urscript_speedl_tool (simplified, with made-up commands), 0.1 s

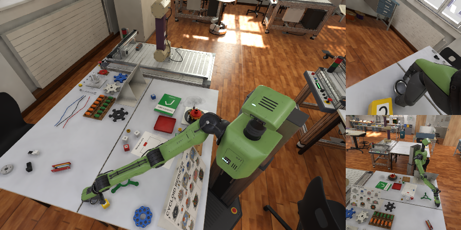R -418 1054 288, 0 100 0, -99 0 -12, 33, tips 15 14 125, 15 80 125, 6 44 74, -10 41 66. Base. Camera 1789, 2 74 67, 100 -3 0

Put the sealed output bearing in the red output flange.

speedl(in_tool([0.000, 0.000, 0.000, 0.00, 0.00, 0.00]), a=5)
rq_move(180)
set_thumb([-0.001, 0.071, 0.000])
set_index([-0.001, -0.054, -0.001])
set_middle([0.000, 0.000, 0.000])
set_ring([0.000, 0.000, 0.000])
set_base([0.000, 0.000, 0.00])
